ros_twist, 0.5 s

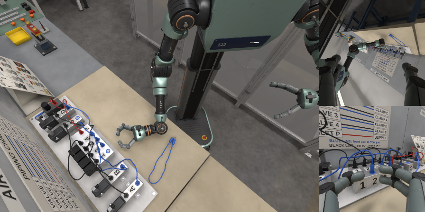R 320 -560 921, 17 -98 4, -98 -17 7, 26, tips 0 -22 130, 12 21 131, -12 21 131. L 301 188 1131, -23 -91 -34, 93 -10 -36, 126, tips 0 75 145, 12 -74 147, -12 -74 147. Base. Camera 653 -400 1780, -50 8 -86, 12 99 2

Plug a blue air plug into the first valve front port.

right_twist: {linear: {x: -0.004, y: 0.062, z: 0.018}, angular: {x: 0.27, y: -0.67, z: -0.11}}
right_gripper: {position: 0.072}
right_thumb: {thumb_x: 0.000, thumb_y: -0.038, thumb_z: 0.031}
right_index: {index_x: 0.000, index_y: 0.042, index_z: 0.030}
right_middle: {middle_x: 0.000, middle_y: 0.042, middle_z: 0.032}
left_twist: {linear: {x: 0.001, y: 0.001, z: 0.000}, angular: {x: 0.00, y: 0.00, z: 0.00}}
left_gripper: {position: 0.126}
left_thumb: {thumb_x: 0.000, thumb_y: 0.000, thumb_z: 0.000}
left_index: {index_x: 0.000, index_y: 0.000, index_z: 0.000}
left_middle: {middle_x: 0.000, middle_y: 0.000, middle_z: 0.000}
cmd_vel: {linear: {x: 0.000, y: 0.000}, angular: {z: 0.000}}
